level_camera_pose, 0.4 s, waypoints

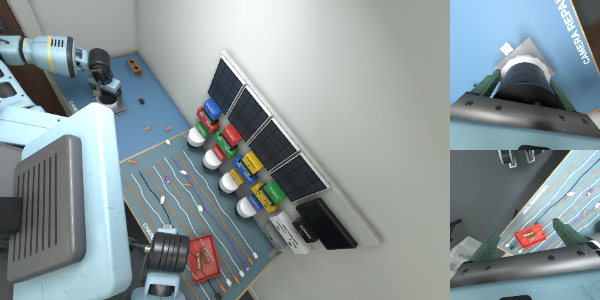R 45 690 14, 0 100 0, -2 0 100, 110. L -256 880 646, 0 100 2, -97 0 24, 94. Base. Camera 940, 28 84 45, 95 -32 0
R511673253500600500498500600110 L436720412500600502403500524094 B500500500

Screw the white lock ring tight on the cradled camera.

R511673254 L436720412500600501400500502107
